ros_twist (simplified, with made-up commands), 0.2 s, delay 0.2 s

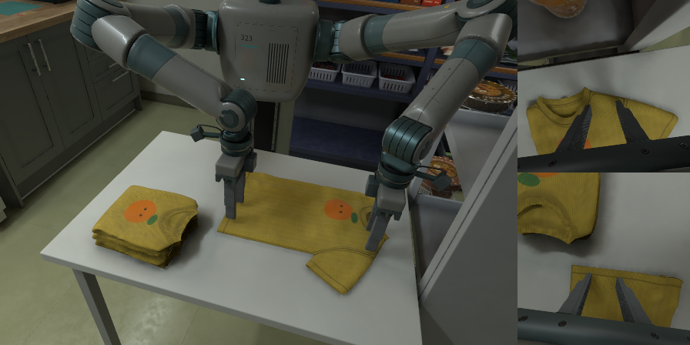R 582 -14 29, 0 0 -100, -99 17 0, 50. L 630 312 28, -1 0 -100, 99 -16 -1, 50. Base. Camera 1204 85 612, -79 -6 -60, -11 99 5

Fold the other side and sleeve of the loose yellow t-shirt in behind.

right_twist: {linear: {x: 0.000, y: 0.000, z: 0.000}, angular: {x: 0.00, y: 0.00, z: 0.00}}
right_gripper: {position: 0.050}
left_twist: {linear: {x: 0.000, y: 0.000, z: 0.000}, angular: {x: 0.00, y: 0.00, z: 0.00}}
left_gripper: {position: 0.050}
cmd_vel: {linear: {x: 0.000, y: 0.000}, angular: {z: 0.00}}
